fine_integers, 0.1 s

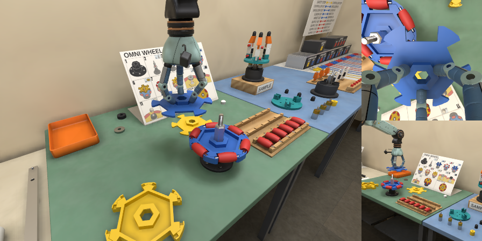R 525 -140 191, 1 0 -100, 94 35 1, 43, tips 0 -30 146, 26 15 146, -25 14 146. Base. Camera 214 167 376, 62 -60 -51, -71 -71 -2
52490,-13958,19116,17893,25757,68,4278,0,-2965,14587,2566,1459,14588,-2537,1407,14558,0,0,0

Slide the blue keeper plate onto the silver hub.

46853,-16112,19724,17925,25814,-30,2818,0,-1980,14262,1181,590,14009,-1211,694,14029,3,-13,0
